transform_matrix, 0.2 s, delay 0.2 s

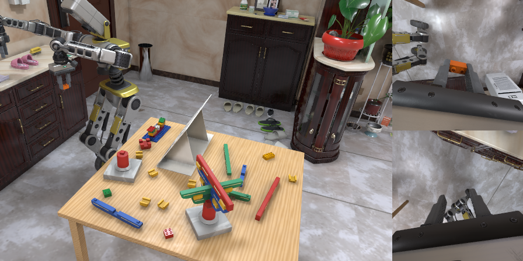R 440 -439 321, 0 0 -100, -61 -79 0, 48. L 438 241 336, 0 0 -100, 100 3 0, 31. Base. Camera 1159 1639 1011, -68 -52 -52, -64 77 7
right matrix: 0.789 -0.614 -0.001 0.440 -0.614 -0.789 0.005 -0.439 -0.004 -0.003 -1.000 0.321; gripper: 0.048
left matrix: -0.028 1.000 0.004 0.438 1.000 0.028 0.002 0.241 0.002 0.004 -1.000 0.336; gripper: 0.031
base: 0.000 0.000 0.000

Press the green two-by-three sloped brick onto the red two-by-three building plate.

right matrix: 0.789 -0.614 0.002 0.440 -0.614 -0.789 0.004 -0.438 -0.001 -0.004 -1.000 0.321
left matrix: -0.028 1.000 0.003 0.438 1.000 0.028 0.003 0.242 0.002 0.003 -1.000 0.336; gripper: 0.021
base: 0.094 0.011 0.230
